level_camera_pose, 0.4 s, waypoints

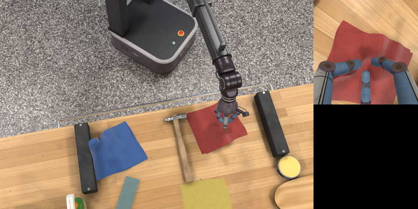R 348 1473 500, 8 92 -39, -96 -4 -29, 24, tips 0 -18 141, 18 11 147, -18 11 147. Camera 2419, 2 93 37, 100 -3 0
R587868375508592461404496471024t500500500i500500500m500500500

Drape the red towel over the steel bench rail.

R587869375508592461404496471036t500466507i495497500m506496500
